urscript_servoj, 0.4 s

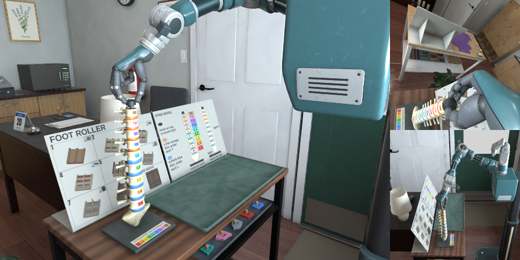R joints 118 15 -117 101 90 -36 40, 509 142 407, 0 1 -100, 63 78 0, 19, tips 17 29 124, 24 62 126, 7 64 125, -10 42 56, -22 41 51. Torso joints 825. Base. Camera -90 606 522, 61 -75 -27, -78 -63 -1
servoj([2.0575, 0.2582, -2.0378, 1.7632, 1.5793, -0.6224, 0.6929])
rq_move(204)
set_thumb([0.017, 0.029, 0.124])
set_index([0.024, 0.062, 0.126])
set_middle([0.007, 0.064, 0.125])
set_ring([-0.010, 0.042, 0.056])
set_little([-0.022, 0.041, 0.051])
set_torso([0.825])
set_base([0.000, 0.000, 0.0000])

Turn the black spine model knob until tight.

servoj([2.0964, 0.0900, -2.0152, 1.7828, 1.3313, -1.0731, 1.6676])
rq_move(244)
set_thumb([0.015, 0.041, 0.121])
set_index([0.023, 0.056, 0.124])
set_middle([0.006, 0.057, 0.123])
set_ring([-0.010, 0.043, 0.056])
set_little([-0.021, 0.041, 0.052])
set_base([0.000, 0.000, 0.0004])
